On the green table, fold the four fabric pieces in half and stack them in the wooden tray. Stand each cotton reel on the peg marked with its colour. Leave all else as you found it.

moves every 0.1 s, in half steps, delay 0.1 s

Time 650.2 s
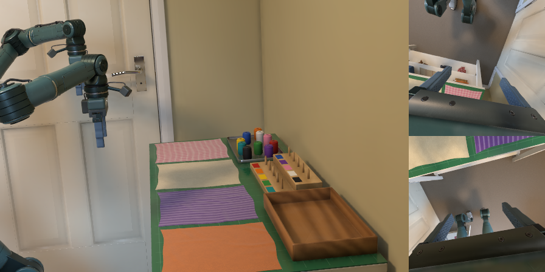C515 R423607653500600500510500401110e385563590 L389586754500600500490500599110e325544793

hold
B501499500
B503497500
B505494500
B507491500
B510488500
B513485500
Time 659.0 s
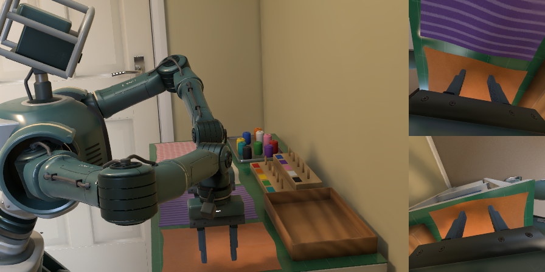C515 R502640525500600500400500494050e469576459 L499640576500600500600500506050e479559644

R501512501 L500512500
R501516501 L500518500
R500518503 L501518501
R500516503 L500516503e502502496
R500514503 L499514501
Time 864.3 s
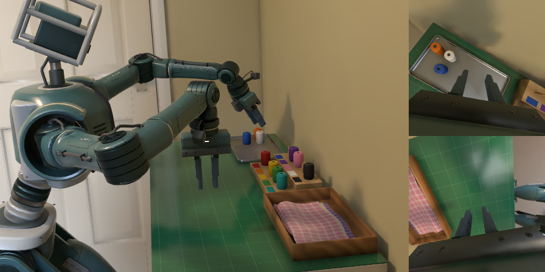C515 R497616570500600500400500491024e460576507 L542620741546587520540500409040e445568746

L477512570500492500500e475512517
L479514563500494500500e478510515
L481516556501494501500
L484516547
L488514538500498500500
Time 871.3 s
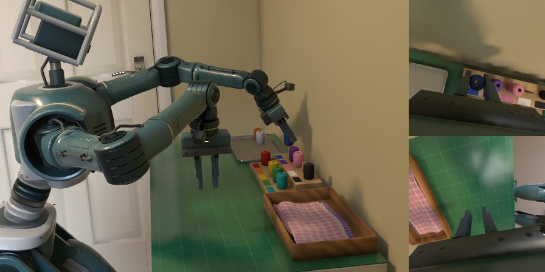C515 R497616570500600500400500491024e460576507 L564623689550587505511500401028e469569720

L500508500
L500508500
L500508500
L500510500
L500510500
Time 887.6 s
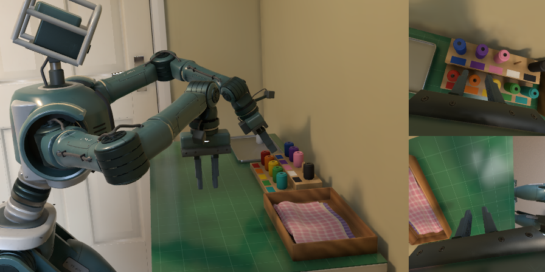C515 R497616570500600500400500491024e460576507 L546624674550587505511500401039e466564723

hold
L500498535500496500500
L501496572500490500500
L499496588500488500500e471502540
L498496583500490500500e470496536
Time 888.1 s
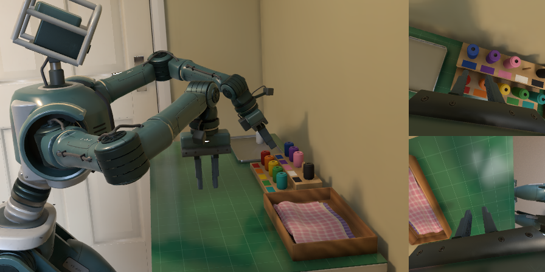C515 R497616570500600500400500491024e460576507 L547624686549587508517500401039e462565729

L499496579500490500500
L499498582500488500500
L498500581500488500500
L499498582500490500500
L499500585500488500500
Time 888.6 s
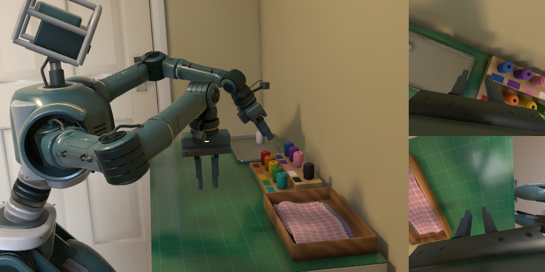C515 R497616570500600500400500491024e460576507 L547623707548587513526500403039e456566736

L499502588500488500500e476502522
L499502591501488499500
L499500593501486499500
L499504596501484501500
L499502596501486501500
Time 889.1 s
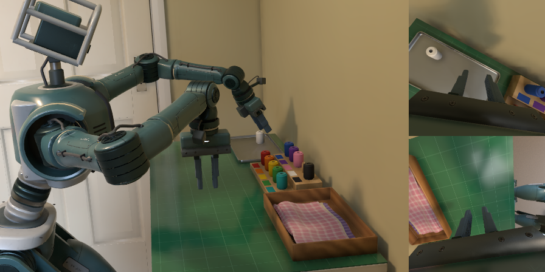C515 R497616570500600500400500491024e460576507 L547623734546587519539500408039e449569743

L497504592500486500500
L498504586500488500500e494506505
L500504576501490499500
L500504568501490499500
L498508557500492500500
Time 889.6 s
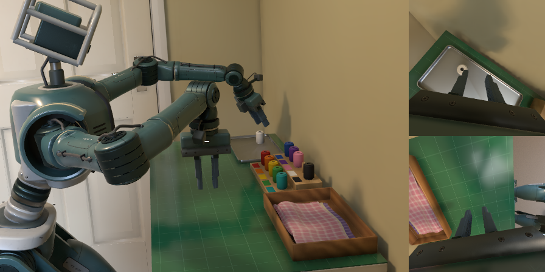C515 R497616570500600500400500491024e460576507 L547625757544587524549500413039e448571745

L498508545500496500500
L500510533
L501514521
L501510510
hold
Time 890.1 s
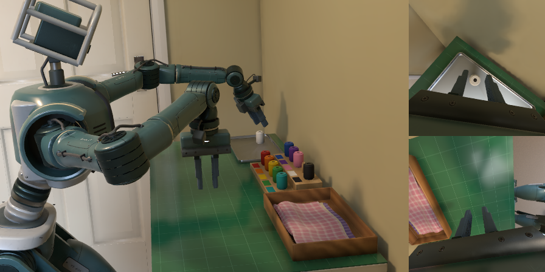C515 R498616570500600500400500491024e460576507 L547627765543587525550500414039e449574745

hold
L500510497
L501520499
L501524499
L501522499
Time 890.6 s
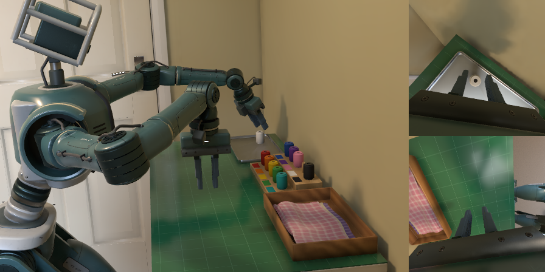C515 R497616570500600500400500491024e460576507 L547630765543587525550500414039e449575745

L501522499
L500524500
L500524500
L500524500
L500524500e506504497
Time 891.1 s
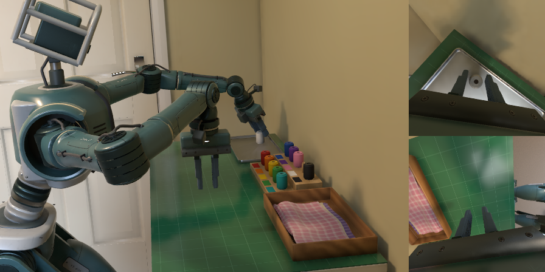C515 R497616570500600500400500491024e460576507 L548638765543587525550500414039e450578745

L500522500
L500512500
hold
hold
L500500500500500500461
hold
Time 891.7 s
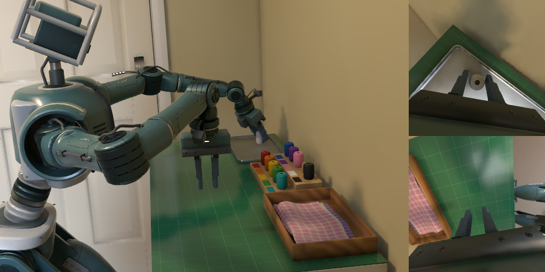C515 R497616570500600500400500491024e460576507 L548640765543587525550500414039e450579744

hold
hold
hold
hold
L500486500
L500472500
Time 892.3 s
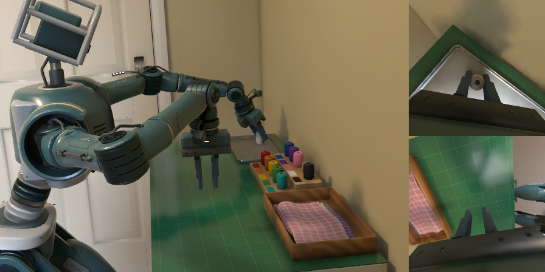C515 R497616570500600500400500491024e460576507 L548640765543587525550500414027e450579744

L500464500
L501464499
L500464497
L500462494
L500464492500502500500
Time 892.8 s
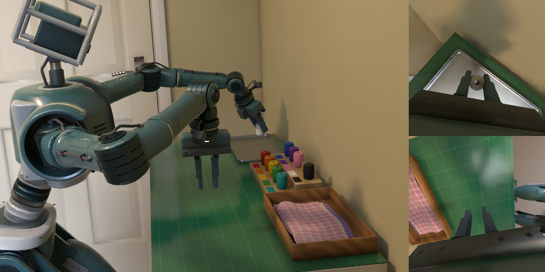C515 R498616570500600500400500491024e460576507 L548631765543587525550500414027e449576745

L503468489
L504476483500502500500
L507480475500504500500e503484494
L507484464500504500500
L509486454500504500500
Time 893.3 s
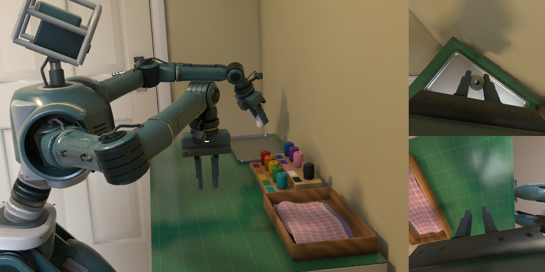C515 R497616570500600500400500491024e460576507 L549623759544586524548500412027e449571744

L511486444500506500500
L514486435500506500500
L514488430500508500500
L515490424499508501500e518484481
L516490420499508501500e519482477
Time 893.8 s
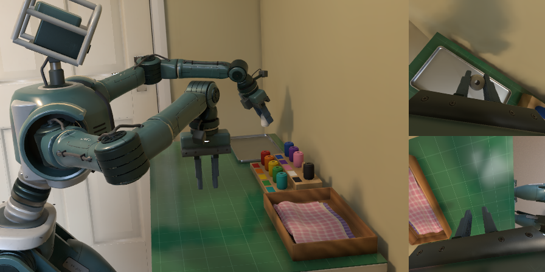C515 R497616570500600500400500491024e460576507 L552619742545586521543500410027e453568740

L516490417500508500500e525486474
L515492416500508500500e527490473
L518492416500508500500e527492470
L518494416500508500500e525492469
L516496417500508500500e528494466
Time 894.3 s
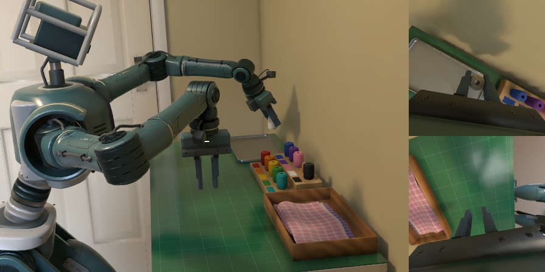C515 R497616570500600500400500491024e460576507 L556617719547587518536500407027e460565732

L513498423500508500500e524494467
L515498424499508499500e524494467
L514498427499508499500
L514500427500508500500
L516502423500510500500
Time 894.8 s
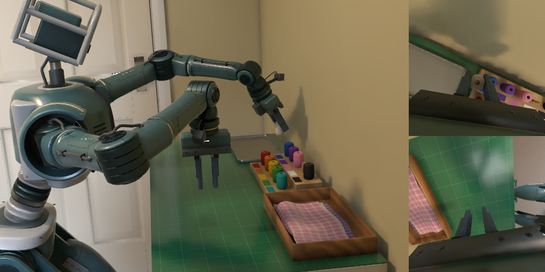C515 R497616570500600500400500491024e460576507 L559616697548587514528500404027e466564722

L516500420500510500500
L516500417500508500500e525498447
L516502414500508500500e525498442
L516500417500510500500e524502443
L516500420499510499500
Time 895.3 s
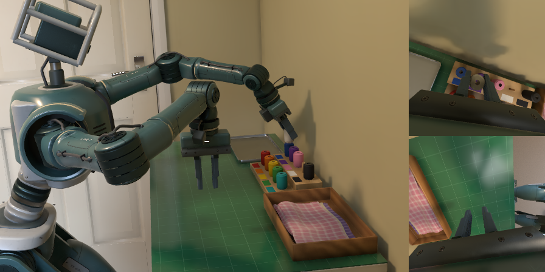C515 R497616570500600500400500491024e460576507 L563617677549587511521500402027e472564710

L515502424499508499500
L514504430500508500500
L513502437500508500500
L508504447501506499500
L507502458
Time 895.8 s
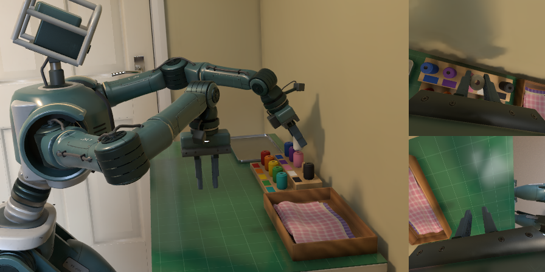C515 R498616570500600500400500491024e460576507 L567618655549587506512500401027e477568693

L507504469500502500500
L505508479
L503514486
L502518490
L500520494
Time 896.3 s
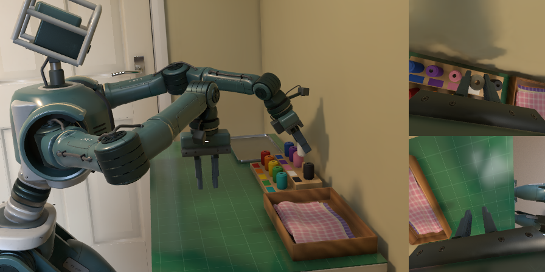C515 R497616570500600500400500491024e460576507 L568620648550587506511500401027e479570687

hold
L500504500
L500500500
hold
Le499494499
L500504500
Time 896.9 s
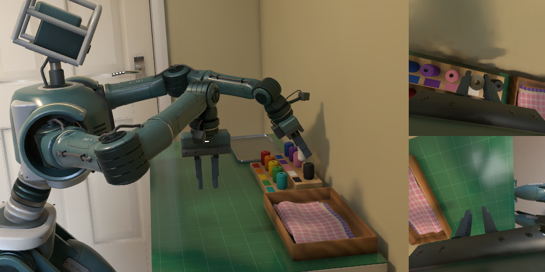C515 R497616570500600500400500491024e460576507 L568622647550587506511500401027e479571687

L501506499
L501508499
L500508500
L500508503
L501508501
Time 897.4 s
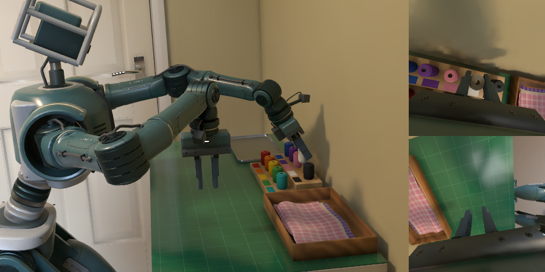C515 R497616570500600500400500491024e460576507 L568624647550587506511500401027e479572687

L500508500
L500508500
L500506500
hold
hold
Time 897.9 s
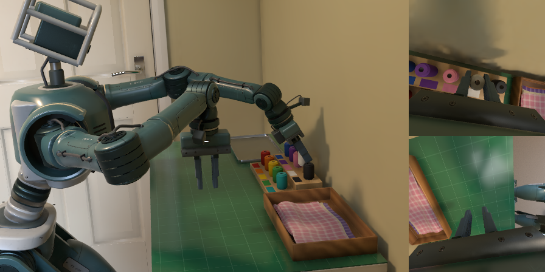C515 R497616570500600500400500491024e460576507 L568626647550587506511500401027e479573687

L500506500
L500512500
L500516500
L500518500
L500518500
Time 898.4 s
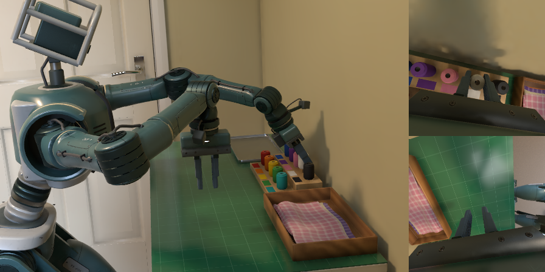C515 R497616570500600500400500491024e460576507 L568629647550587506511500401027e479574687

L500514500
hold
L500502500
hold
hold
L500500500500500500512
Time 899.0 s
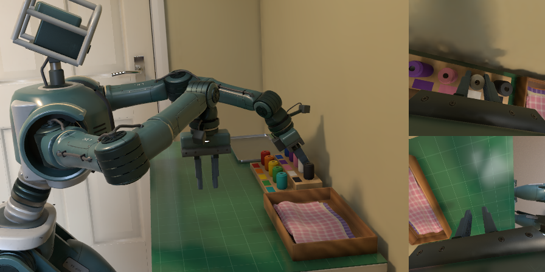C515 R497616570500600500400500491024e460576507 L568631647550587506511500401027e479575687

hold
hold
hold
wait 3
L500494500
L500486500
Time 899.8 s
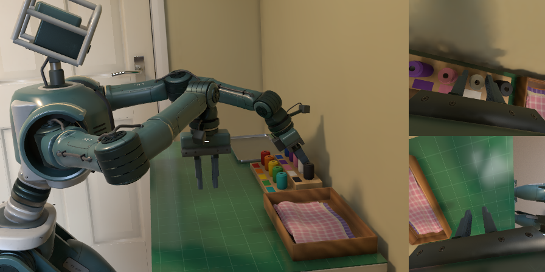C515 R497616570500600500400500491024e460576507 L568631647550587506511500401039e479575687

L500476500
L500472500
L499468501
L497466500e494478503
L496462498e494474500
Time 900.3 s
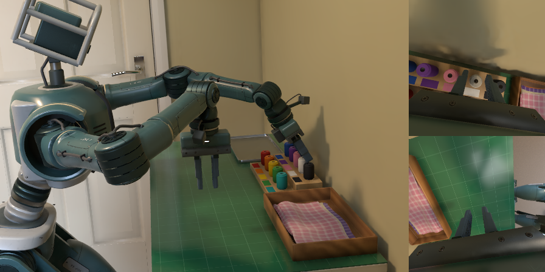C515 R498616570500600500400500491024e460576507 L568623648550587506511500401039e479571687

L496460498
L497476500
L499492501
hold
L500500500
R500500500500500500540 L497498500500500500540
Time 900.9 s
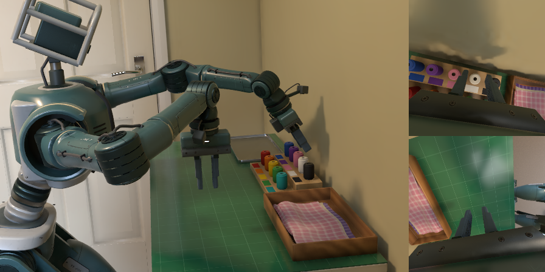C515 R497616570500600500400500491024e460576507 L567617647550587506511500401039e478568688

R500500500500500500540 L481488506500500500540
R500500500500500500540 L463476513500500500540
R500500500500500500540 L453470516499500501540
R500500500500500500540 L451472515500500503540
R500500500500500500540 L450476516500500503540
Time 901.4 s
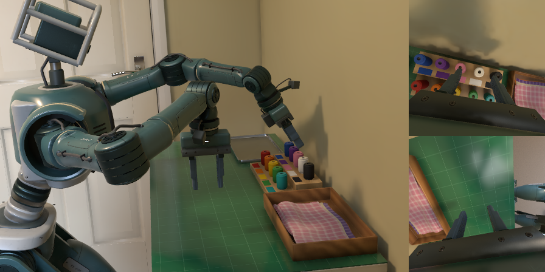C515 R498616570500600500400500491056e460576507 L559612650549587506511500401075e475561699

R500500500500500500540 L448478515498500504500e478468542
R500500500500500500540 L447480516
R500500500 L447484516498500504500
L447490519500500506500
L445490517500500506500
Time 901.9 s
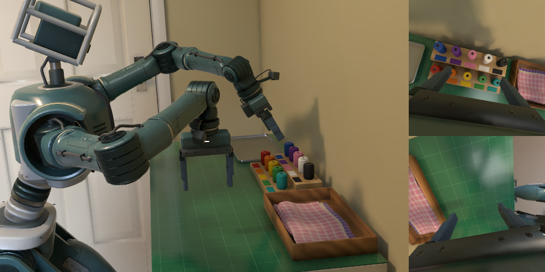C515 R498616570500600500400500491101e460576507 L544607655547588505511500401110e469554711

L444492516500500506500
L443492517500500506500e472482534
L441494519500500506500
L441492519498500507500
L441492519500500508500
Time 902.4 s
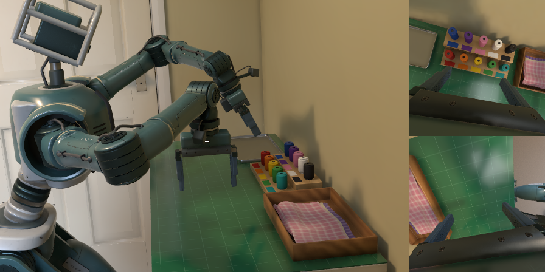C515 R498616570500600500400500491110e460576507 L528605660543590505511500401110e461551721

L438494519500500508500
L437496520500500508500
L435496521498500510500e467492533
L437496520498500510500e466490531
L434496520500500508500
